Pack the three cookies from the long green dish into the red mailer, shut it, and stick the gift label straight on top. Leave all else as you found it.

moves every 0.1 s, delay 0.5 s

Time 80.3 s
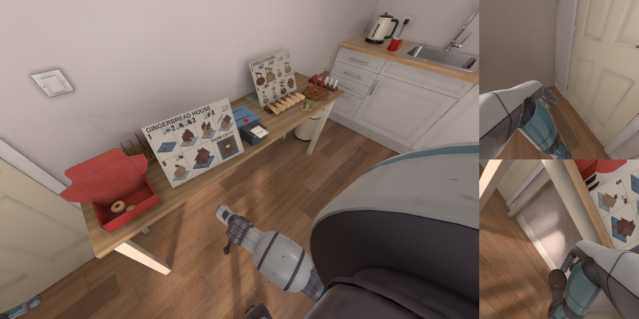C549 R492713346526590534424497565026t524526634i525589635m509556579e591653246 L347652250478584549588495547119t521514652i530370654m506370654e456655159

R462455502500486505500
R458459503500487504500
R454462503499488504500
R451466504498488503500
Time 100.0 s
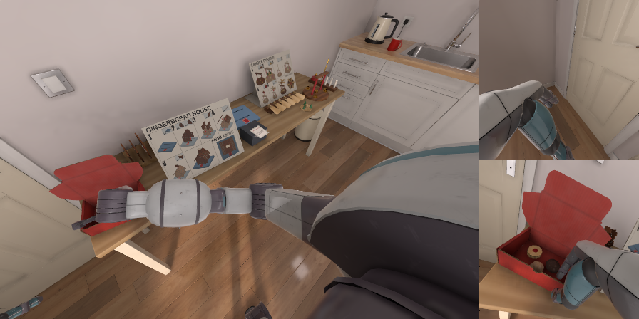C549 R395665331490599495455500589011t521536653i523580655m509555593e524635326 L347652250478584550588495547119t521514652i530370654m506370654e456654159

R505500489500504500500
R504499490500503500500
R500496497i499499500
R498490504
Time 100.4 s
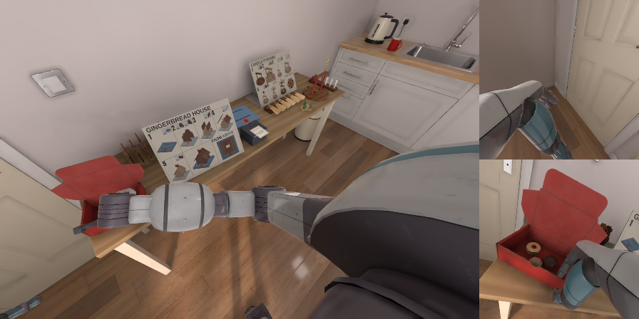C549 R398664328490599495459500591012t521536653i523581655m509555593e526637324 L347652250478584549588495547119t521514652i530370654m506370654e456654160

R498480506500501500500e492493508
R499474502500502501500e492493507
R501474499500505504500e495498500
R502477497499509508500e500504493
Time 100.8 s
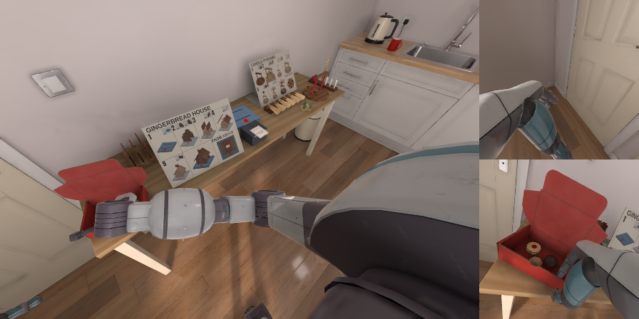C549 R400664323490599496463500593012t521536653i523581655m509555593e526639321 L347652250478584549588495547119t521514652i530370654m506370654e456654160

R502481495498511510500e502508489
R502483495498512511500e502510487
R502485495499512511500e502510485
R502485494499512511500e502509485
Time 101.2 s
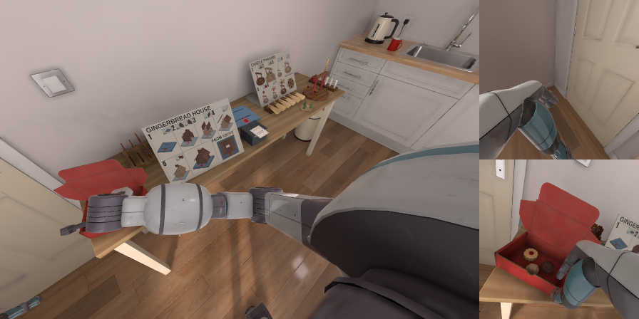C549 R399655325488599496465499594011t521536653i523580655m509555593e524637323 L347652250478584549588495547119t521514652i530370654m506370654e456654159

R501484494499513512500e500508484
R502484494498513512500
R502486494498512511500
R501486495499511510500
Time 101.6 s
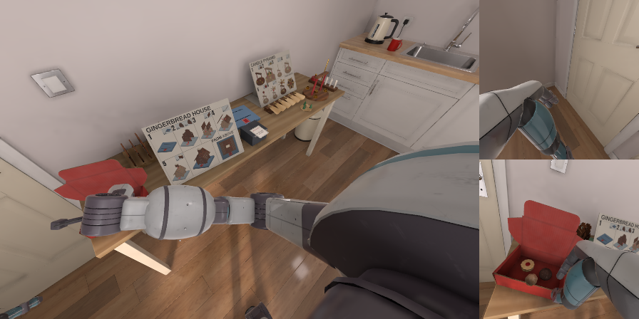C549 R400647323472596497481498598011t521536653i523580655m509555593e524640319 L347652250478584549588495547119t521514652i530370654m506370654e456654159

R501490496500509507500
R501492497500506505500
R500496498500503503500
hold
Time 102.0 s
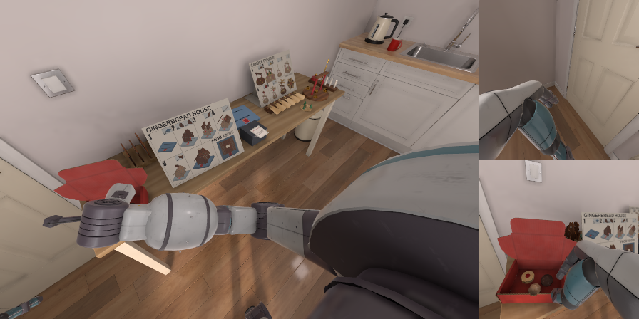C549 R400641321458591501498498600011t521536653i523580655m509555593e525644312 L347652250478584549588495547119t521514652i530370654m506370654e456654160

hold
hold
B500501500
B500503499
